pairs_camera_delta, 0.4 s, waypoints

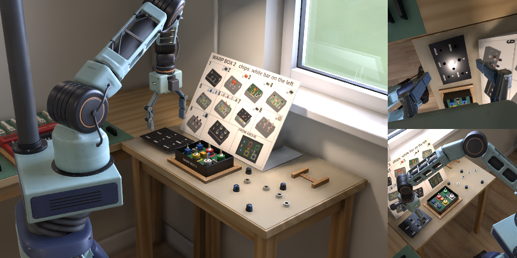R -92 -23 1951, 0 91 41, 74 -28 61, 128. Base. Camera 1650, 0 -91 -41

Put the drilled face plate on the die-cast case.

position x=+0 y=+50 z=+20 rotation rx=+0.1 ry=+0.2 rz=+0.1 | base forward=+0 left=+0 turn_left=+0.0
